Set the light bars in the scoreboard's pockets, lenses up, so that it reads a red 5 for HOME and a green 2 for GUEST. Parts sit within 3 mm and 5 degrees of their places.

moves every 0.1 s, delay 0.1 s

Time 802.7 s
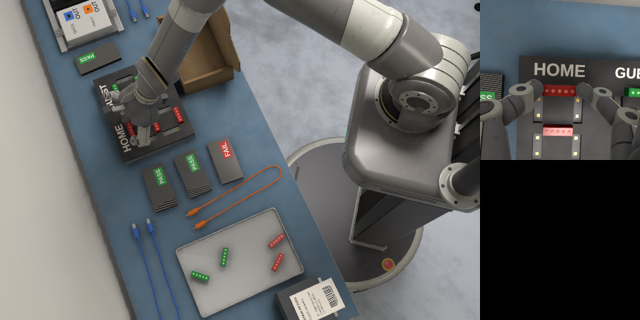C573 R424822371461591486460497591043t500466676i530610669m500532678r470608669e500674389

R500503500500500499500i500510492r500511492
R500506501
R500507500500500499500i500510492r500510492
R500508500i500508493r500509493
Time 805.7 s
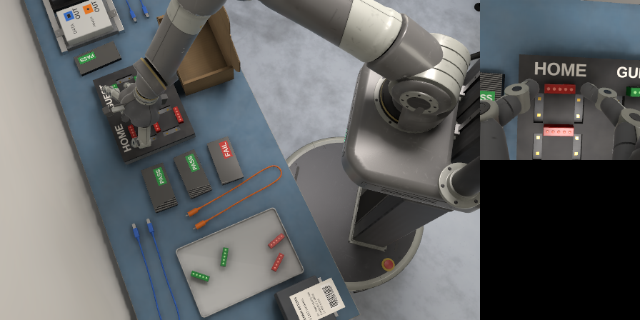C573 R425821370462592486460497591055t500460676i530625656m500538678r470625657e500673387

R505492494500499500500
R503497497
hold
hold
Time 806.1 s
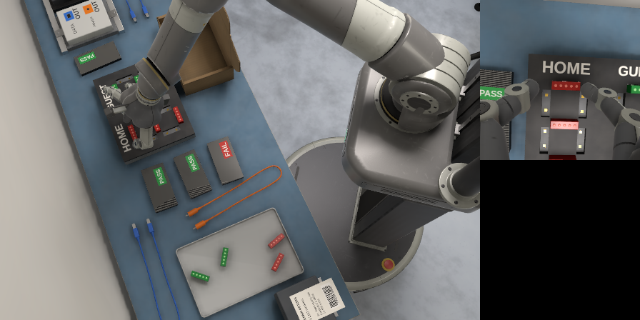C573 R426819369462591486459497591055t500460676i530625656m500538678r470625657e501670386

hold
hold
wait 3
Re501500502
hold
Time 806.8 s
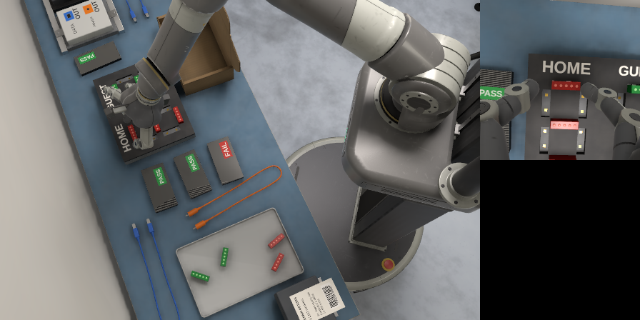C573 R426820369462592486459497591055t500460676i530625656m500538678r470625657e501671387

Re501501503
hold
R501499499t500505500m500495500
R505496494500499500500t500512500m500488500
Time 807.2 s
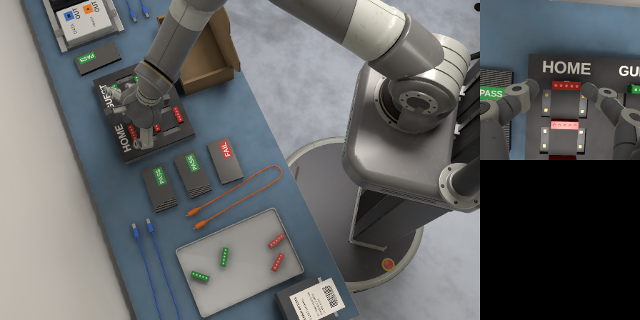C573 R426820369462592486459497591055t500460676i530625656m500538678r470625657e502671387

R511494488501497500500m500488500
R518493480501496500500t500512500m500487500
R524493472500496500500t500503499i500499501m500494498r500499501
R530495465500495500500t500511497i500495505m500483494r500496503e503485486
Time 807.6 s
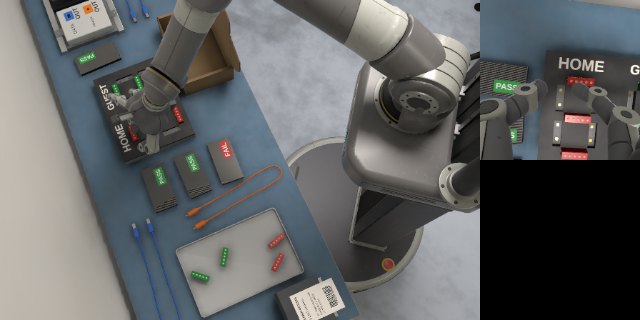C573 R434817360463592484454497589027t500473676i530625657m500523678r470625657e503666385

R533496461500493500500t500501500i500500501m500497500r500499500e501486481
R534498459500492499500t500508498i500496503m500488497r500498502e500489480
R534500460500492499500t500500502i500502498m500505503r500503498
R535501460500492499500t500504499i500501499m500494498r500499501
